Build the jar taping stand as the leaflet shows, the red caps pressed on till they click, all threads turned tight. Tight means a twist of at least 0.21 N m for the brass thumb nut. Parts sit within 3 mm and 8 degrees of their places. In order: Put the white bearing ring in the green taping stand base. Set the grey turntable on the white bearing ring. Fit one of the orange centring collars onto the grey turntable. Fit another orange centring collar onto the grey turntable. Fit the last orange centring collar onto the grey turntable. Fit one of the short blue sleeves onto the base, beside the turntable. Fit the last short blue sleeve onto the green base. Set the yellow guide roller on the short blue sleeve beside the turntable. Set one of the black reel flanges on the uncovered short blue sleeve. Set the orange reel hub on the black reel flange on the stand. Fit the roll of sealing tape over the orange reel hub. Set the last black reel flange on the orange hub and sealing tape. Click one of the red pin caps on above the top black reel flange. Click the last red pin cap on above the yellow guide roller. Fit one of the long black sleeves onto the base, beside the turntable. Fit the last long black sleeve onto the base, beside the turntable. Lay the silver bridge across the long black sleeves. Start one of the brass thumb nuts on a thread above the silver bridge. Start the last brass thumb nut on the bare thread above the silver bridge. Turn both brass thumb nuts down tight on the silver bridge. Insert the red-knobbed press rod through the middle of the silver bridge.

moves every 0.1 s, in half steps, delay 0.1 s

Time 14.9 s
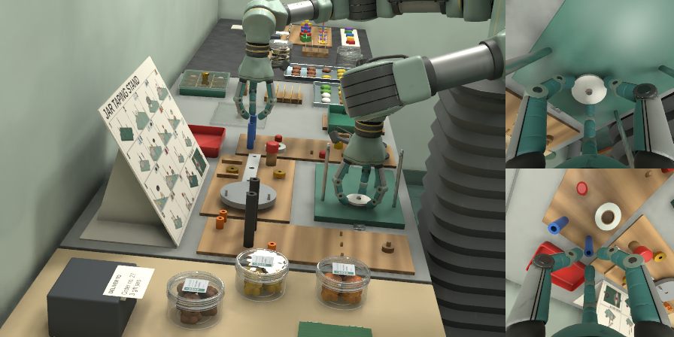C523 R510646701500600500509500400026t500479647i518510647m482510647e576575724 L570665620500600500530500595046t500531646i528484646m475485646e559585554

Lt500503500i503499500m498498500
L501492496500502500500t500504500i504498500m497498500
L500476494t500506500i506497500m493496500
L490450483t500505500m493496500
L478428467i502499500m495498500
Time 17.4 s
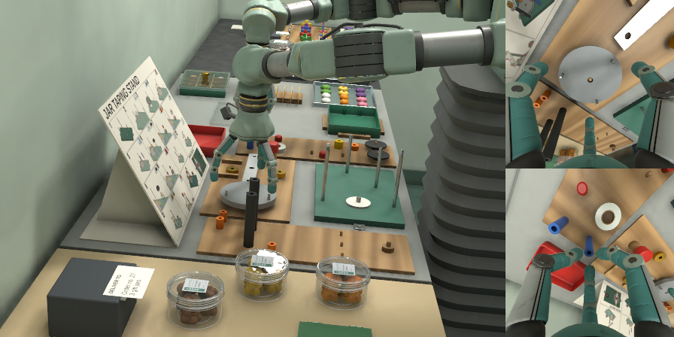C523 R510645701500600500509500400026t500479647i518510647m482510647e576575725 L509654617500600500535500593133t500575647i564463647m436463647e555574567

L502516499
L502532499499502502500
L505546497
L505546497
L504536499
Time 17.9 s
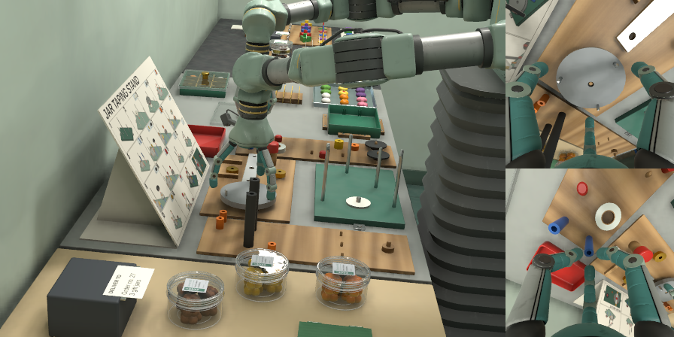C523 R510645701500600500509500400026t500479647i518510647m482510647e576575725 L509659617500600500536500593133t500575647i564463647m436463647e555577568

L502524499
L502510499
Lt500496500i497502500m503502500
Lt500488500i490506500m510506500
L502498499500502500500i490506500m510506500
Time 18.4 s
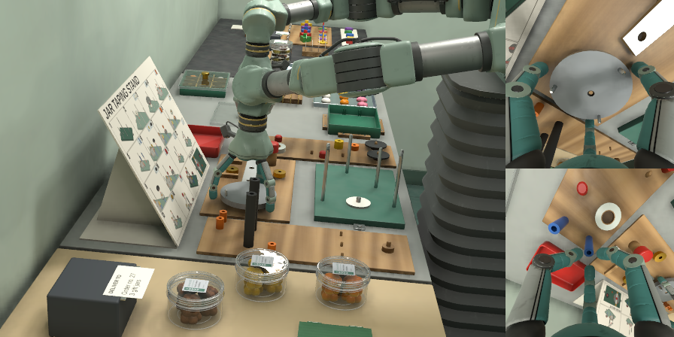C523 R510645701500600500509500400026t500479647i518510647m482510647e576575725 L509665617500600500536501593131t500574647i564463647m436463647e556581570

Lt500491500i490506500m510506500
L502494499t500506500i499500500m501500500
L505478497t500497501i489506501m511507501
L505456497t500486502i477513500m523513500
L509424498t500476501i468518498m532518498
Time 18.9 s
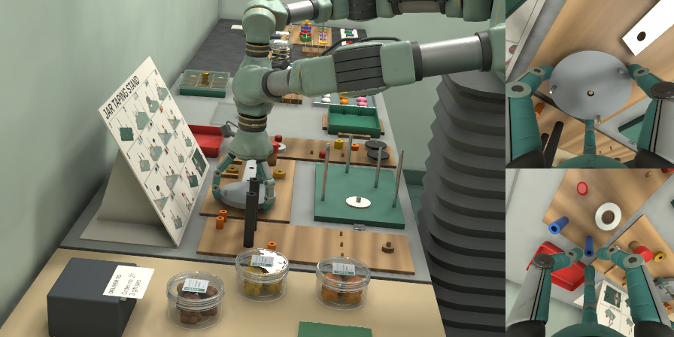C523 R510646701500600500509500400026t500479647i518510647m482510647e576575725 L509664617500600500537501593115t500568647i556468647m444468647e556580570

L519398499i469517497
L541384501
L566382501
L584388502e504436449
L595394501m531516497e506440454
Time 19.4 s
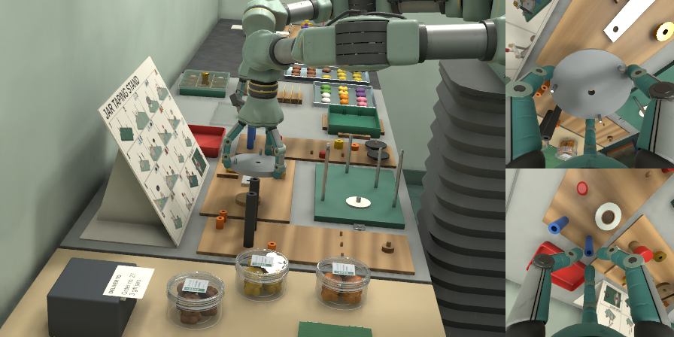C523 R510645701500600500509500400026t500479647i518510647m482510647e576575725 L514644617499600500537501593112t500567647i554470647m445470647e554566562

L599400502
L605404504
L611412503501500498500
L615420503
L623434505
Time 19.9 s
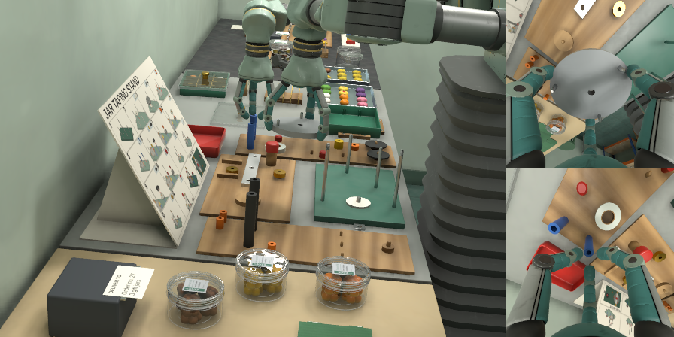C523 R510645701500600500509500400026t500479647i518510647m482510647e576575725 L536622618499600500537501593112t500567647i554470647m445469647e556552551

L628452504
L625494505
L613536504
L586582503
L556610501
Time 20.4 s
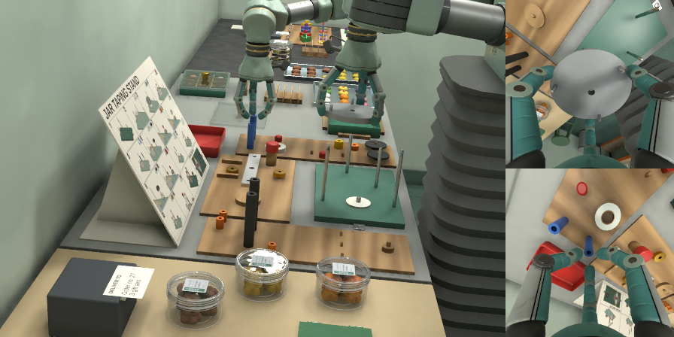C523 R510645701500600500509500400026t500479647i518510647m482510647e576575725 L562616619499600500537501593112t500567647i554470647m445469647e557548550

L527626499
L513632499
L504628499
L505620497
L503596497
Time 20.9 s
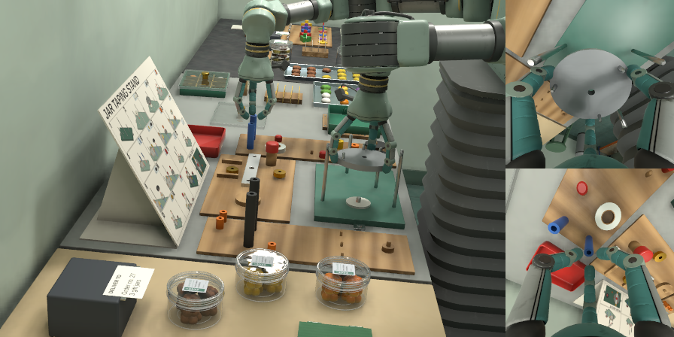C523 R510646700500600500509500400026t500479647i518510647m482510647e576575725 L569644620500600500537500593112t500567647i554470647m445469647e556568553

L503570497
L501536498
L501514498
hold
hold
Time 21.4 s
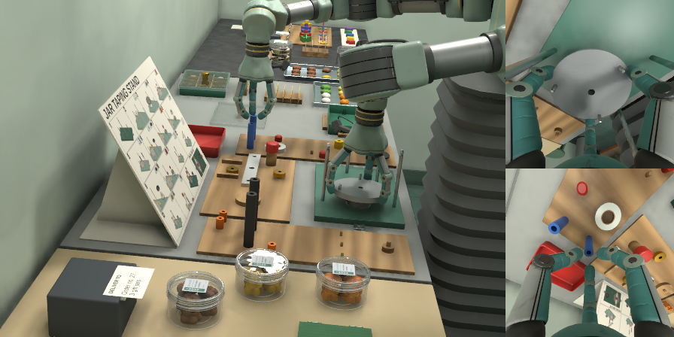C523 R510645701500600500509500400026t500479647i518510647m482510647e576575725 L569659619500600500537500593112t500567647i554470647m445469647e557578554

hold
L502504499
L501512498
L501516498
L500512500i468516497m532516497
L502508501
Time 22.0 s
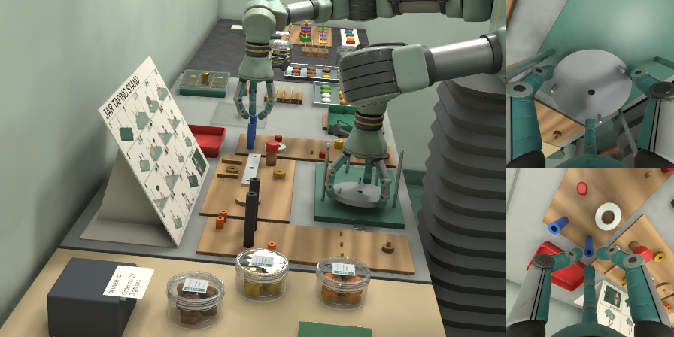C523 R510645701500600500509500400026t500479647i518510647m482510647e576575725 L569661619500600500537500593112t500567647i554470647m445469647e557579554

L502506499
L502504499
hold
hold
hold
L502500499
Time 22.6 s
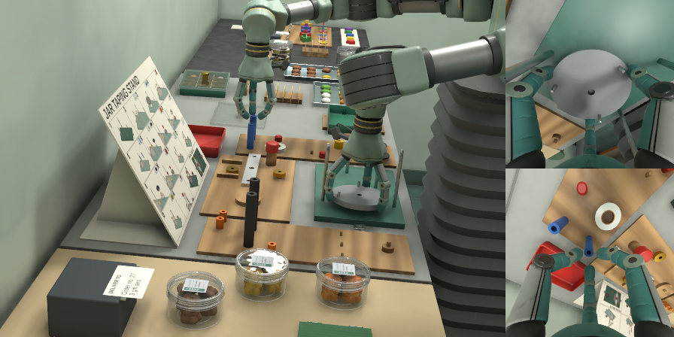C523 R510645701500600500509500400026t500479647i518510647m482510647e576575725 L569663619500600500537500593112t500566647i554469647m445469647e557581554

L502504499
L502506499
L502506499t500484501i476512499m524512499
L502504499500502500500t500494501i492504501m508504501
Lt500501500i501500500m499500500
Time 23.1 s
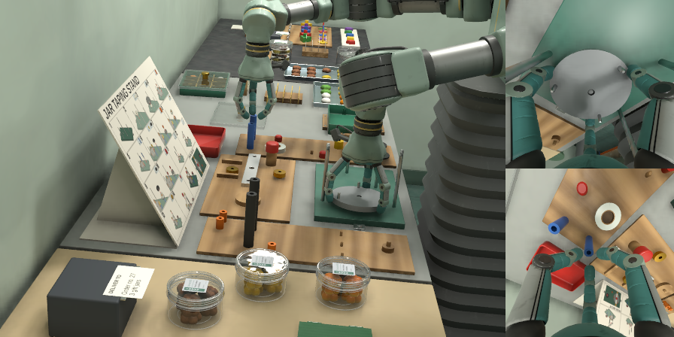C523 R510645701500600500509500400026t500479647i518510647m482510647e576575725 L569664619500600500537500593112t500567647i554469647m445469647e557581554

Lt500502500i502499500m498499500
L501500498500502500500t500503500i502499500m498499500
Lt500504500i503498500m497498500
L502494499t500507499i508495500m493495500
L503480497t500505500
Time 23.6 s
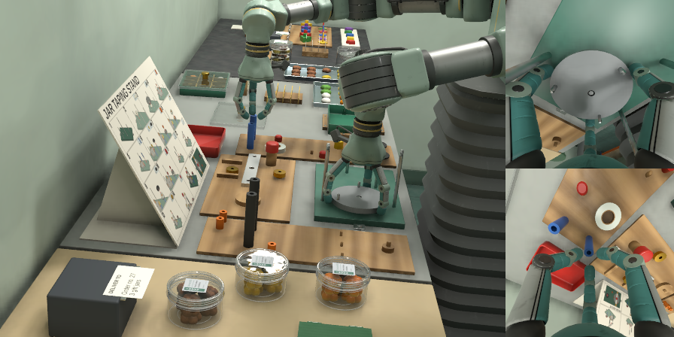C523 R510646701500600500509500400026t500479647i518510647m482510647e576575724 L569664619500600500539500592121t500571647i558467647m441467647e557582554

L501462496t500502500
L495434486
L491414473e499444465
L482402454e506432441
L474400437t500494500i497501500m503502500e515428431
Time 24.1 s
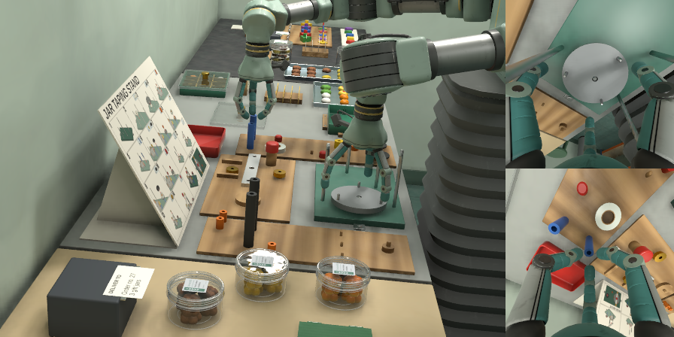C523 R510646701500600500509500400026t500479647i518510647m482510647e576575725 L568653616500600500539500592133t500575647i565463647m436463647e557575551

L464404426t500487500i490505500m510506500
L456410419i490505500
L448418417i491505500m510505500
L440422417t500496500i491506500m510505500
L430428423498502499500t500497500i491506500m510506500
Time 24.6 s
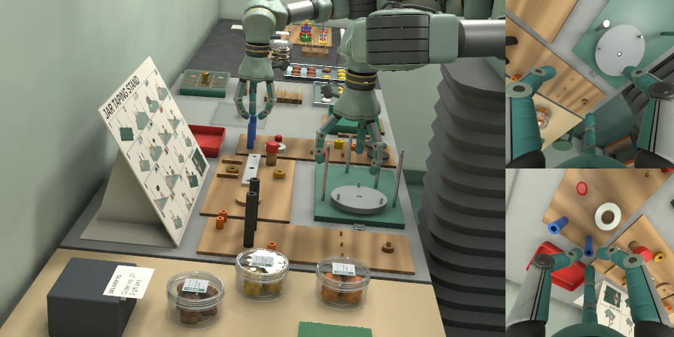C523 R510646700500600500509500400026t500479647i518510647m482510647e576575724 L558633600500600500539500592107t500562647i554469647m447469647e562559533

L420434428t500495500i490506500m510506500
L407440437t500493500i490505500m510506500
L398448447t500492500i490506500m510506500
L388460461t500492500i490506500m510506500
L382472478t500492500i490506500m511506500
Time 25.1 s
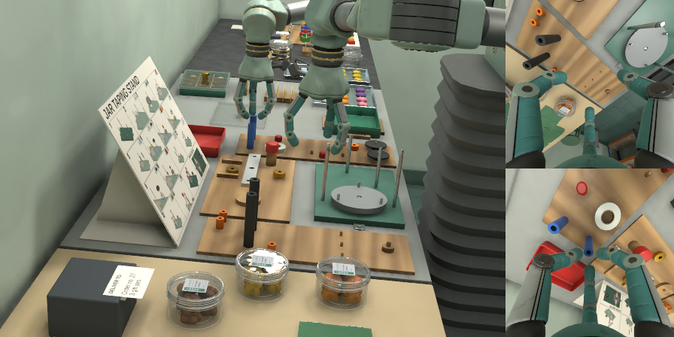C523 R510645700500600500509500400026t500479647i518510647m482510647e576575724 L538620585500600500539500592078t500553647i539477647m462478647e569548523

L379488496499502502500t500490500i489506500m511506500
L379504510t500488500i489506500m511506500
L384526522t500488500i489506500m511507500
L391542528t500487500i489506500m507504500
L406566532t500487499i495503499m505503499
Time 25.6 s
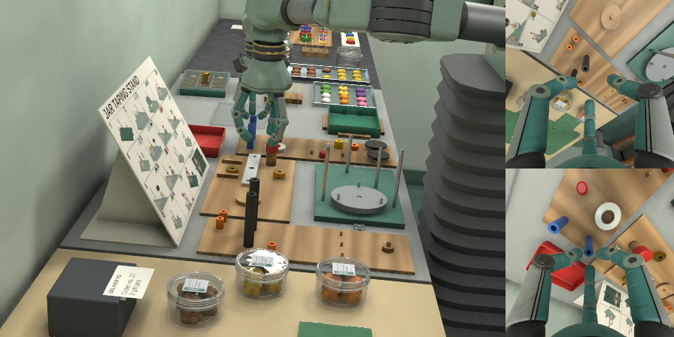C523 R510645700500600500509500400026t500479647i518510647m482510647e576575724 L511620586501600500540500592044t500536647i524486647m478487647e562548535

L423584533t500487499i495503499m504502499
L446604525t500497499i495503498m506503498
L467616516t500493497i486508494m514508494
L485618508t500498500i500501500m500501500
L497610503t500492498i494504497m506504497
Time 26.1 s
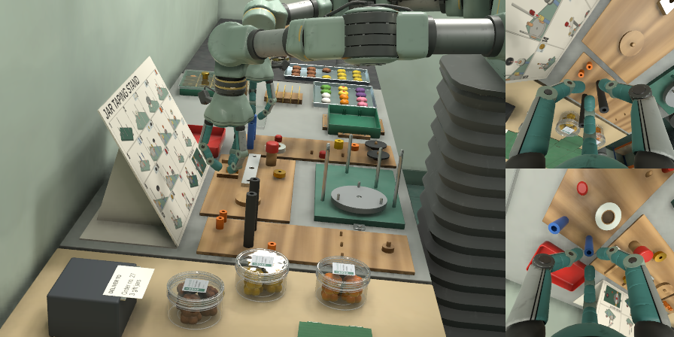C523 R510646701500600500509500400026t500479647i518510647m482510647e576575725 L496641592501600500540500592017t500522645i512493644m489493644e555562554

L502586501t500501502i506496503m494496503
L504562499t500499500i499500500m501500500
L504534499t500494498i493504497m507504497
Lt500500501i503498502m496498502
hold
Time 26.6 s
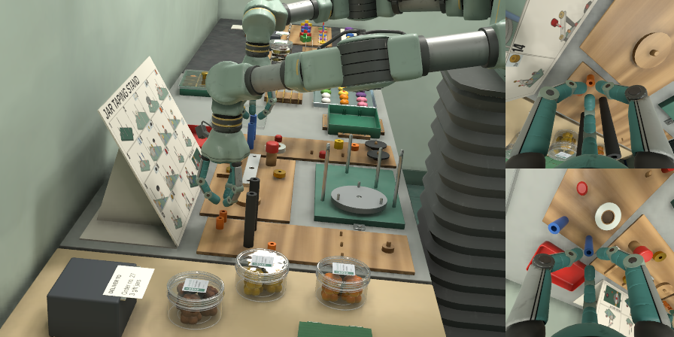C523 R510645701500600500509500400026t500479647i518510647m482510647e576575725 L496657592500600500540500592010t500517644i510494643m490494643e555575560

hold
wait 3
Li501500500
L506496500
hold
hold
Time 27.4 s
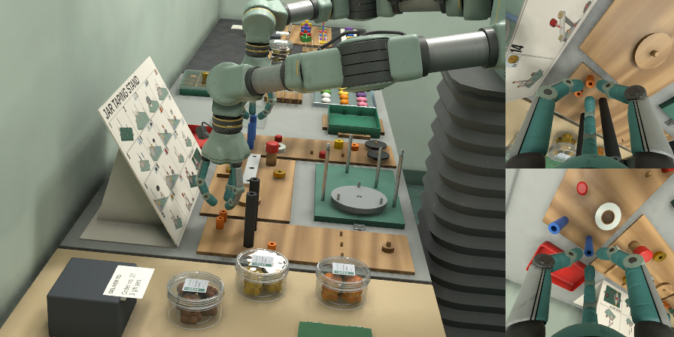C523 R510645701500600500509500400026t500479647i518510647m482510647e576575725 L496657592500600500540500592024t500520647i517490647m483490647e556575560

hold
L505508497
L505520497
L505526497
L504524499
L504518499
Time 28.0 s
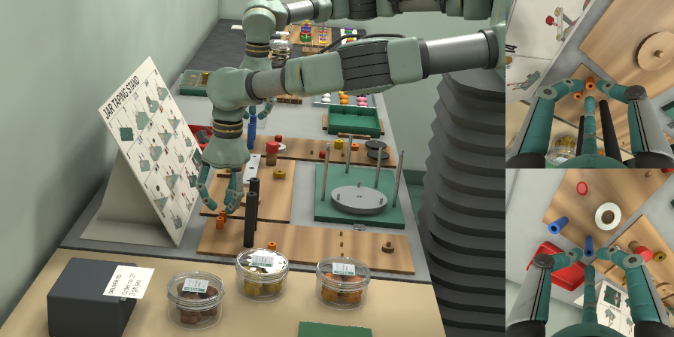C523 R510645700500600500509500400026t500479647i518510647m482510647e576575725 L496660592500600500540500592024t500520647i517490647m483490647e556577560

L504512499t500495500i496502500m504502500
L504506499500502500500i495503500m505503500
L504500499500504500500t500494500
Lt500494500i495503500m505503500
L506494502t500495500i495503500m505503500
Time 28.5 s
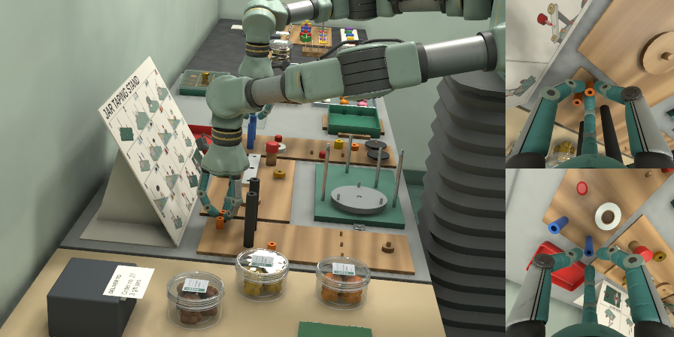C523 R510645700500600500509500400026t500479647i518510647m482510647e576575725 L496664592500600500541500591015t500515647i514492647m487492647e556580562

L507486512t500498498i497502498m503502498
L506476531t500494497i492505495m508505495
L510468563t500490494i487507491m513508491
L514466593t500489494i486507491m514508491
L520468615
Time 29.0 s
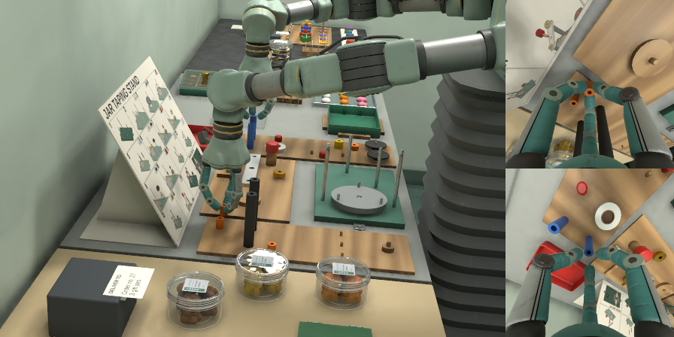C523 R510645700500600500509500400026t500479647i518510647m482510647e576575725 L496661597500600500542500591011t500513647i512494646m488493647e555578565

L528470626i487507493
L537474628500498500500t500490495
L548476627i487506493
L560478620
L576478610
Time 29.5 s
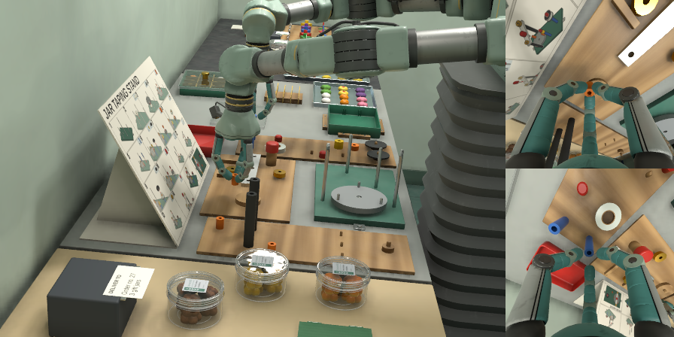C523 R510646701500600500509500400026t500479647i518510647m482510647e576575725 L502655624500600500541500591010t500513646i511494646m488493646e555575582

L593480594
L610482576502498501500e498490501
L623482550e495490480
L632486526e494492469
L636484502e493490457
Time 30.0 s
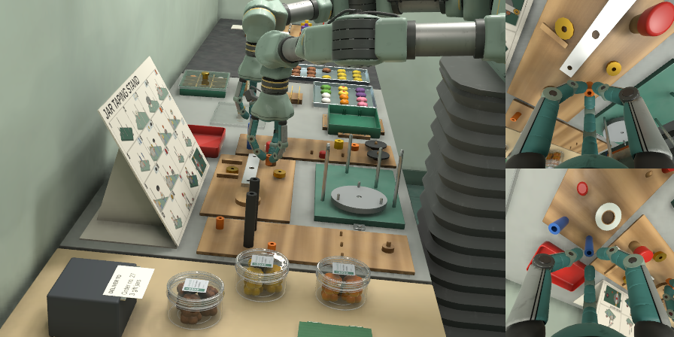C523 R510646701500600500509500400026t500479647i518510647m482510647e576575725 L523652645500600500541500591010t500513646i511494646m488493646e555571585

L637488484
L636492467
L632490457501498498500
L626492449
L616494447
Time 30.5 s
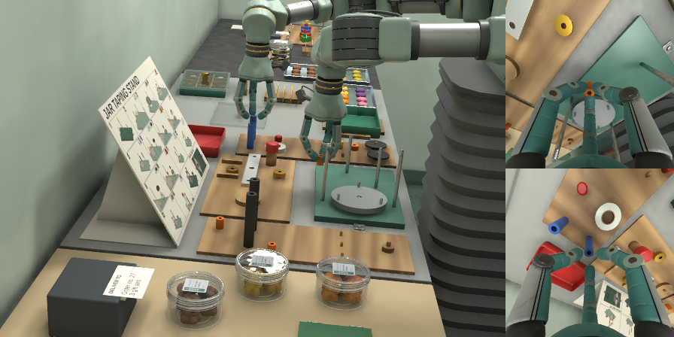C523 R510645701500600500509500400026t500479647i518510647m482510647e576575725 L552649642499600500540500592010t500512646i511494646m488493646e554569574

L592494453
L568496465
L539496479
L517498490
hold
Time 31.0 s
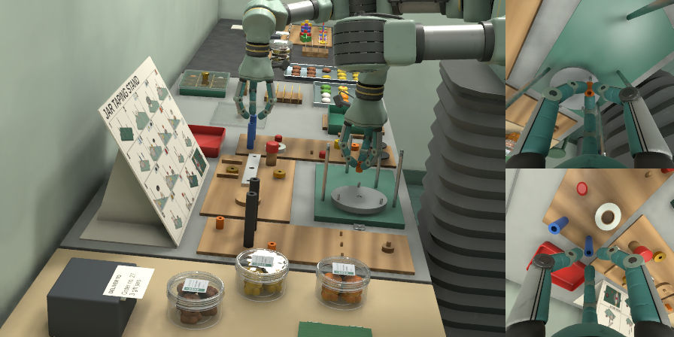C523 R510645701500600500509500400026t500479647i518510647m482510647e576575725 L571649633500600501540499592010t500512646i511494646m488493646e554569568

L503498497498500499500
hold
L502498499
L500500500
L500510500
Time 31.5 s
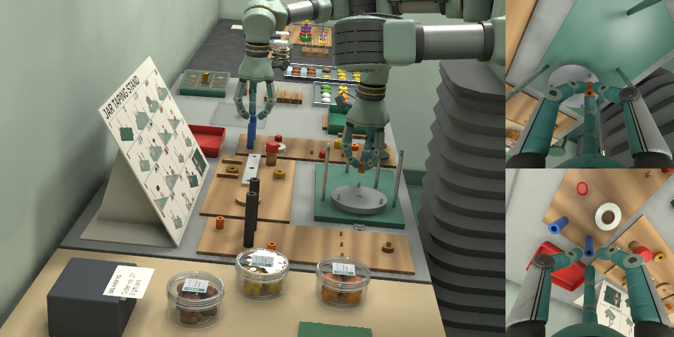C523 R510646701500600500509500400026t500479647i518510647m482510647e576575725 L571649633500600500539500592010t500512646i511494646m488493646e554569568

L502520501
L502526501
L502524501
L502520499
L502514499
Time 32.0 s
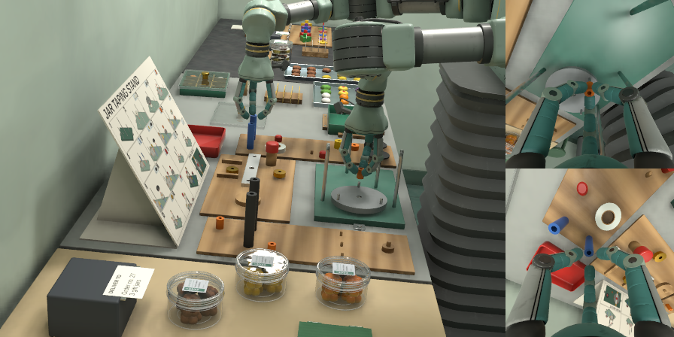C523 R510646701500600500509500400026t500479647i518510647m482510647e576575725 L571653633500600500539500592010t500512646i511494646m488493646e554572569

L502510499
L502508499
Li486505493m514509492
hold
hold
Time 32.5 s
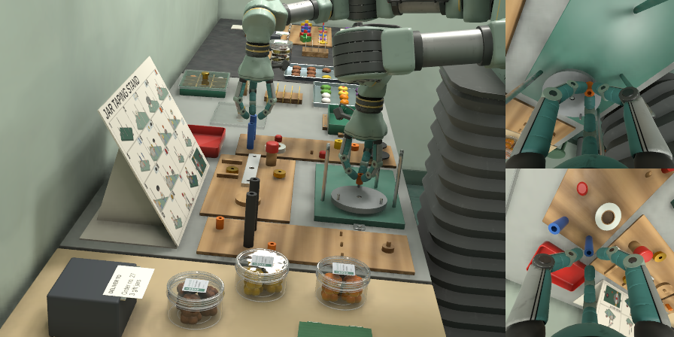C523 R510645701500600500509500400026t500479647i518510647m482510647e576575725 L571656633500600500540500592010t500512646i511494646m488493646e554574569

hold
hold
L501498498
hold
hold
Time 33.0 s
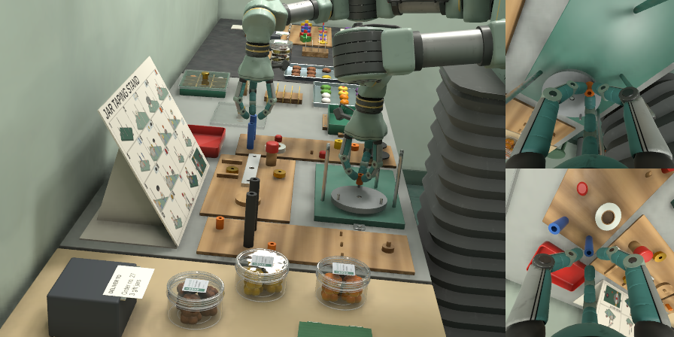C523 R510645701500600500509500400026t500479647i518510647m482510647e576575725 L571656633500600500540500592010t500512646i511493646m488494647e554574569

hold
L501504498i487507493m515507492
L501510498
L501512498
L501508498t500493497i490505495m512506494
L501504498500502500500t500498499i496502498m504502498
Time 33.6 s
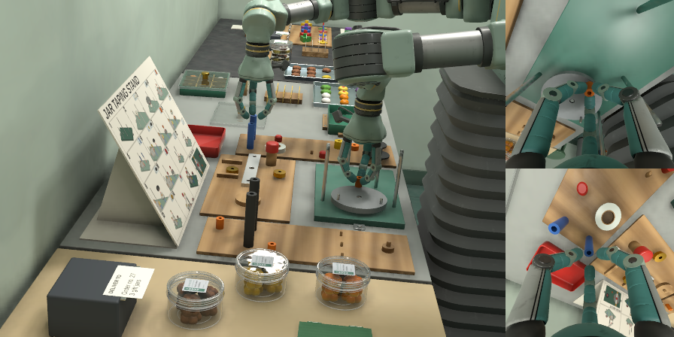C523 R510645701500600500509500400026t500479647i518510647m482510647e576575725 L571658633500600500539500592010t500512646i511493646m488493647e555575569

Lt500501500i500499500m499500500
L501500498500502500500t500502500i502499500m498499500
L501496498t500503500i503498500m497498500
L501480498t500504500i504498500m497498500
L498458499t500504500i504498500m497498500
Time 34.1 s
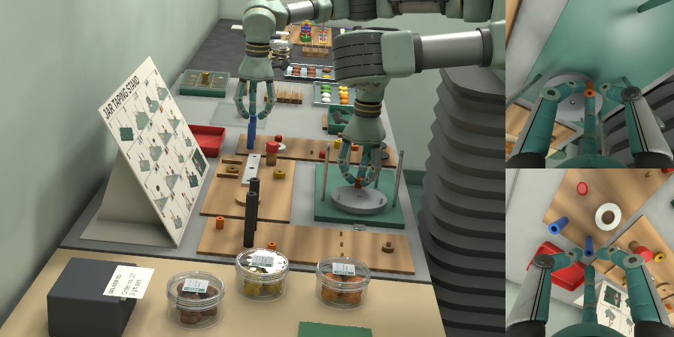C523 R510645701500600500509500400026t500479647i518510647m482510647e576575725 L570658633500600500541500591016t500516646i514492646m485492647e555575569

L485430502t500503500
L466410503t500502500
L436406505
L411412507
L391428503500502500500
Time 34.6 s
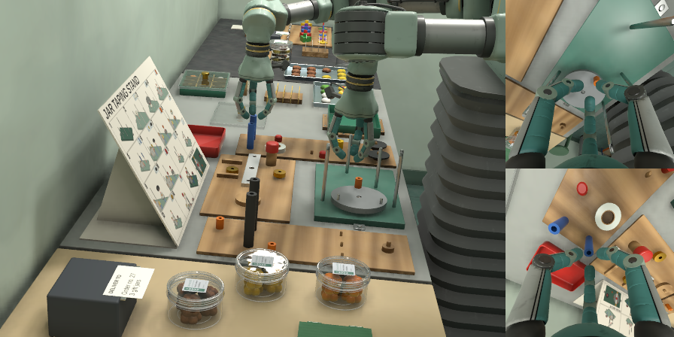C523 R510645701500600500509500400026t500479647i518510647m482510647e576575725 L563642634500600500541500591023t500520646i517490646m483490647e554565568

L380440498
L375454487
L374464476
L374476461
L377484448
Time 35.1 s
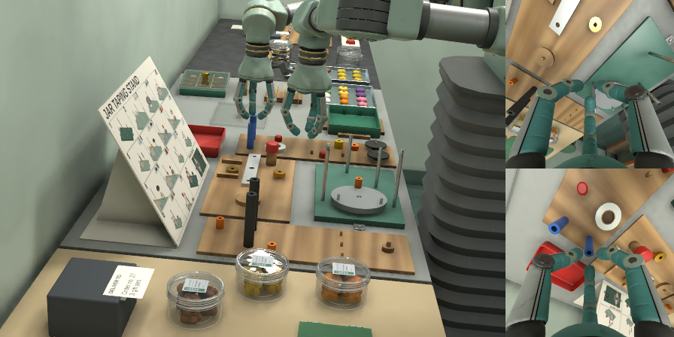C523 R510646701500600500509500400026t500479647i518510647m482510647e576575725 L535631632500600500541500591023t500520646i517490646m483490647e554555567

L384494433
L393502421501502502500
L405514408
L416522398
L428532391
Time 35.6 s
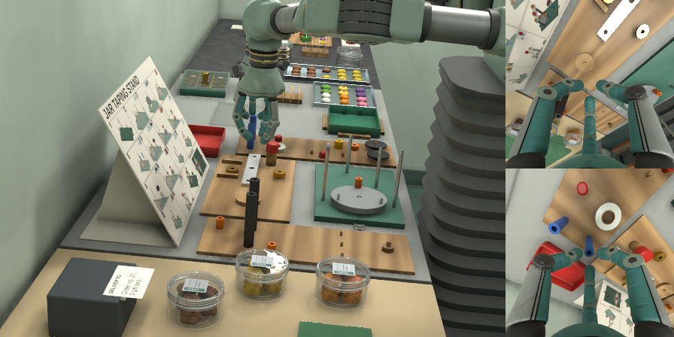C523 R510646701500600500509500400026t500479647i518510647m482510647e576575725 L510632617500600500542500591023t500520646i517490646m483490647e554556564

L437542388
L448554388
L459564391
L470576405
L480582422
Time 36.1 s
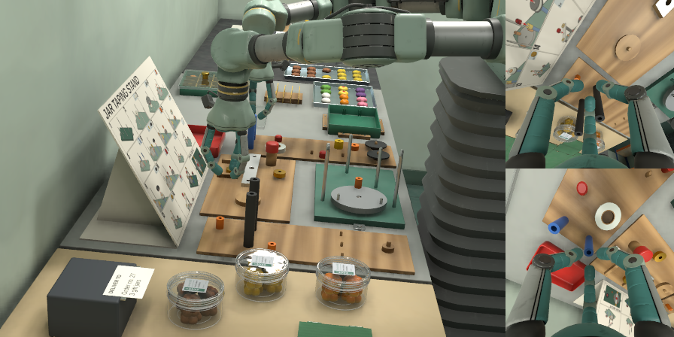C523 R510645700500600500509500400026t500479647i518510647m482510647e576575725 L497643593500600500542500591023t500520646i517490646m483490647e555564556

L491576450500502500500
L497560474
L502534492
L503514497
hold
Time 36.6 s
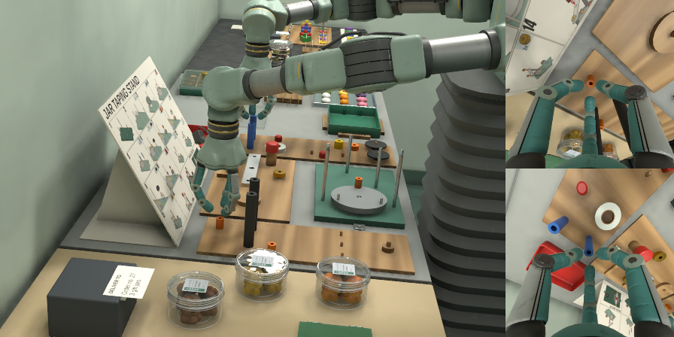C523 R510645700500600500509500400026t500479647i518510647m482510647e576575725 L495658584500600501543499590023t500520646i517490646m483490647e556575556

hold
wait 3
L506496502
L508496502
hold
hold
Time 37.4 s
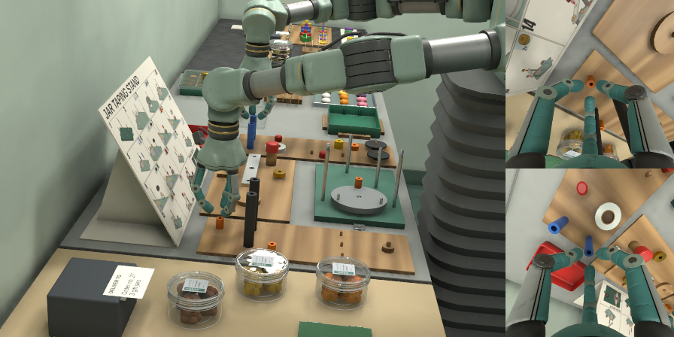C523 R510645700500600500509500400026t500479647i518510647m482510647e576575725 L495658584500600500543500590023t500520646i517490646m483490647e556575556

hold
L504508499
L504518499
L506526500
L506524500
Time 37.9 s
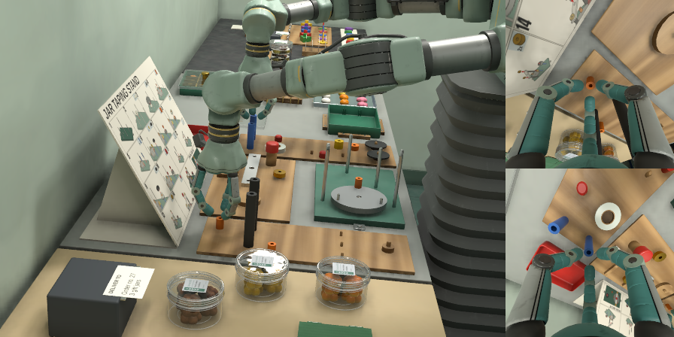C523 R510645700500600500509500400026t500479647i518510647m482510647e576575725 L495660584500600500543500590023t500520646i517490646m483490647e556576556

L504520499
L504512499t500496500i497502500m504502500
L504506499t500495500i496502500m505503500
L504500499499502502500i496502500
Lt500495500i496502500m505503500
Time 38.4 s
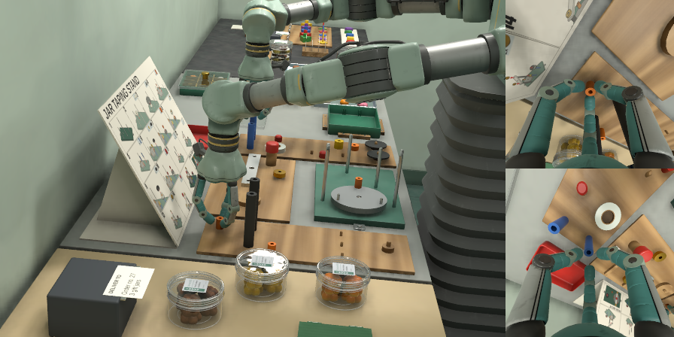C523 R510645700500600500509500400026t500479647i518510647m482510647e576575725 L495664584500600500543500590016t500516646i514492647m486492647e556579558

L504492499t500495500i496503500m505503500
L506478500t500501500i498501500m501500499
L506456500t500497498i494503497m506503496
L506426500t500492496i489506494m511506493
L510400501t500488494i486508491m514508491
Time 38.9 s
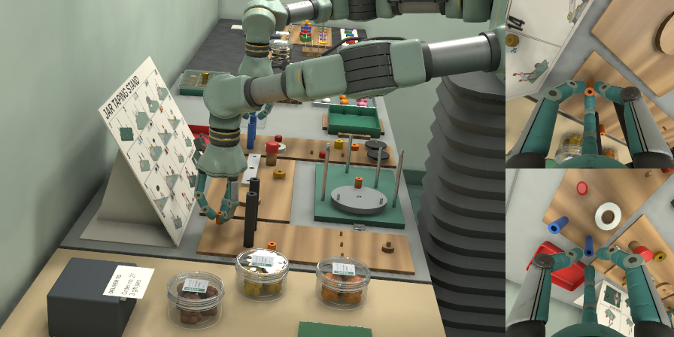C523 R510646700500600500509500400026t500479647i518510647m482510647e576575725 L495660584499600500544500590012t500514647i512493647m489493647e556577556

L521380506m513508492
L534374513t500491496i489507494m511507494
L550376522t500493497i492505496m509505496
L567386529499502498500t500493496i491506495m509506495e514430464
L585404538t500491496i490507494m511507494
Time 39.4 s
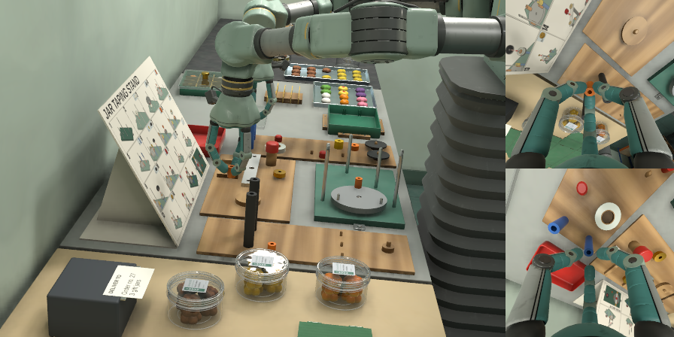C523 R510645700500600500509500400026t500479647i518510647m482510647e576575725 L501634587499600500544500590010t500514646i511493646m489494646e557559547

L599422546t500490495i488508493m512507493
L610444551i488508492m513508492
L618462555500502500500
L621486558
L622506556m512507493
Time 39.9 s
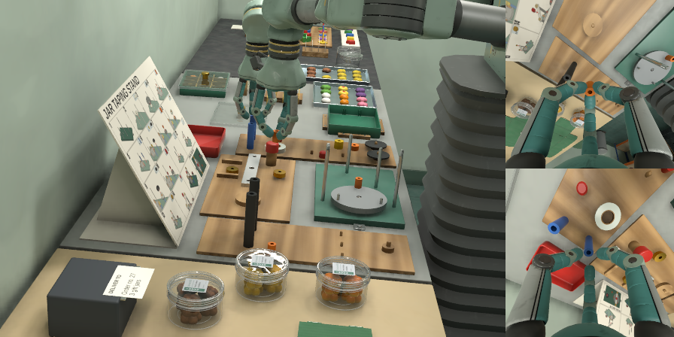C523 R510645700500600500509500400026t500479647i518510647m482510647e576575725 L523620598499600499545501589010t500514646i511493646m489494646e561548539

L620526555t500491495i490506494m510506494
L614542554501502498500t500492496i492506495m509505495
L607564550m508505496
L594580544t500493497
L576594533
